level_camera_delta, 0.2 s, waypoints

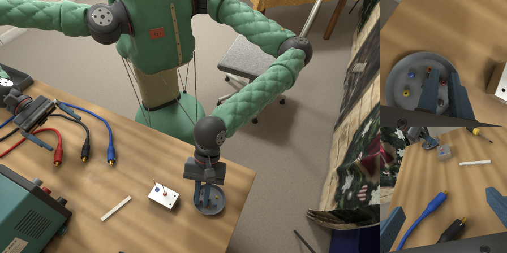R -408 574 436, 82 42 -40, -47 8 -88, 110. L 7 682 258, -12 83 -55, -98 0 21, 14. Camera 704, -3 79 61, 100 4 0

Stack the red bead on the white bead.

R500500500500500500500 L501501500500500500497
